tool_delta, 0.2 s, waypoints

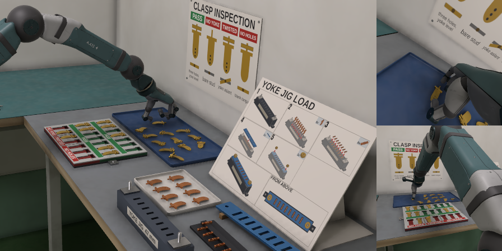R -60 659 1772, -6 99 14, 93 0 37, 31, tips 16 15 107, 16 78 107, 6 44 74. Base. Camera 672, 2 35 94, 100 -6 0

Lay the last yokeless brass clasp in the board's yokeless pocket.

R499499507499505506499t500500500i500500500m500500500
